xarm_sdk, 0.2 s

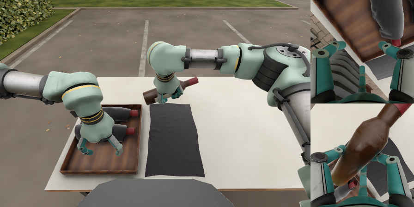R 575 -54 980, 37 -14 -92, -87 -39 -30, 50, tips 0 -51 146, 15 18 143, -19 15 144. L 359 169 944, 0 1 -100, 100 0 0, 88, tips 0 52 147, 45 -26 146, -45 -26 147. Base. Head 0 45. Camera 109 1 1396, 70 0 -71, 0 -100 0
right.set_servo_cartesian([574.5, -53.5, 979.7, -162.1, -15.7, -71.1])
right.set_gripper_position(298)
right.move_thumb(0.0, -50.9, 146.3)
right.move_index(14.9, 18.1, 142.6)
right.move_middle(-19.0, 15.3, 143.5)
left.set_servo_cartesian([358.6, 169.2, 944.3, -179.9, -0.4, 89.8])
left.set_gripper_position(528)
left.move_thumb(0.0, 52.3, 146.7)
left.move_index(45.2, -25.9, 146.4)
left.move_middle(-45.0, -26.0, 146.5)
base.move(0.0, 0.0, 0.0)
head.move(0.1, 44.9)

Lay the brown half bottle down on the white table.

right.set_servo_cartesian([548.6, -58.6, 975.2, -165.7, -10.6, -75.8])
right.set_gripper_position(206)
right.move_thumb(0.0, -18.7, 138.4)
right.move_index(13.3, -6.4, 136.0)
right.move_middle(-17.9, -3.5, 138.5)
left.set_servo_cartesian([358.3, 169.1, 944.5, -180.0, -0.5, 89.8])
left.set_gripper_position(529)
left.move_thumb(0.0, 52.1, 146.8)
left.move_index(45.2, -26.2, 146.2)
left.move_middle(-45.2, -26.6, 146.3)
base.move(0.0, 0.1, 0.0)
head.move(0.2, 44.9)
